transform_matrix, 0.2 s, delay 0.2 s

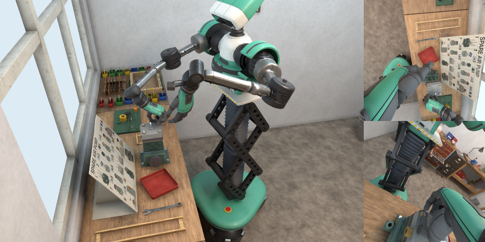R 465 39 193, -1 0 -100, -93 36 1, 5, tips 18 33 106, 18 61 108, 6 44 74, -10 40 66, -22 40 59. L 501 302 450, 32 -85 -41, 8 -41 91, 10, tips 69 -88 87, 29 -109 120, 5 -116 127, -18 -110 121, -41 -93 104. Base. Camera 838 1257 1057, -31 -77 -56, -91 40 -4
right matrix: -0.357 -0.934 -0.007 0.465 -0.934 0.357 0.004 0.039 -0.002 0.008 -1.000 0.193; gripper: 0.005; thumb: 0.018 0.033 0.106; index: 0.018 0.061 0.108; middle: 0.006 0.044 0.074; ring: -0.010 0.040 0.066; little: -0.022 0.040 0.059
left matrix: 0.943 0.081 0.323 0.501 0.327 -0.412 -0.851 0.302 0.065 0.908 -0.415 0.450; gripper: 0.010; thumb: 0.069 -0.088 0.087; index: 0.029 -0.109 0.120; middle: 0.005 -0.116 0.127; ring: -0.018 -0.110 0.121; little: -0.041 -0.093 0.104
base: 0.000 0.000 0.000

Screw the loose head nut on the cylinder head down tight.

right matrix: -0.531 -0.847 -0.007 0.466 -0.847 0.531 0.006 0.039 -0.001 0.009 -1.000 0.193; gripper: 0.004; thumb: 0.018 0.032 0.106; index: 0.019 0.055 0.108; ring: -0.010 0.040 0.065; little: -0.021 0.039 0.059
left matrix: 0.943 0.080 0.323 0.501 0.327 -0.412 -0.851 0.302 0.065 0.908 -0.415 0.450; thumb: 0.068 -0.087 0.087; index: 0.029 -0.110 0.120; middle: 0.005 -0.117 0.127; little: -0.041 -0.093 0.105
